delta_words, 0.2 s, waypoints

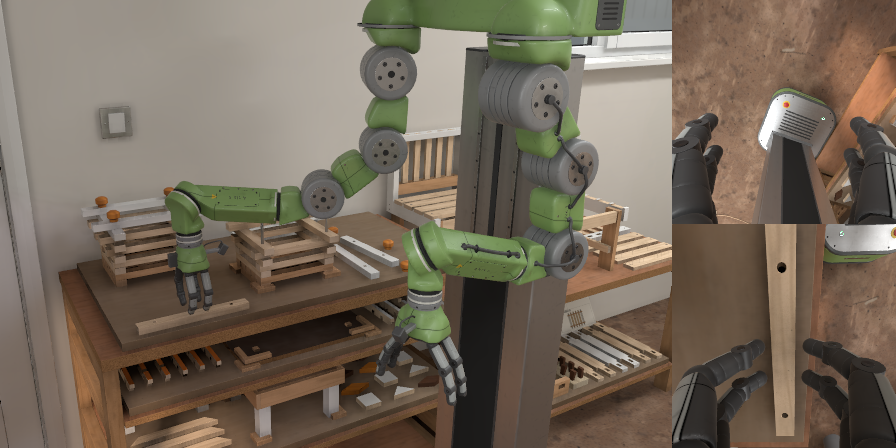R -332 704 1457, 1 100 1, 52 0 -86, 37, tips 19 -26 147, 18 27 146, -18 26 147, -18 -26 146. L 156 661 1059, 0 100 0, -78 0 63, 126, tips 18 74 147, 18 -74 147, -18 -74 147, -18 74 147. Base. Camera 770, 0 33 95, 100 -1 0

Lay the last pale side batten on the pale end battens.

R left 5 down 19 near 2 tipaway 0 open 1t500499500i500500500m500501500r500500500 L right 0 B500500500
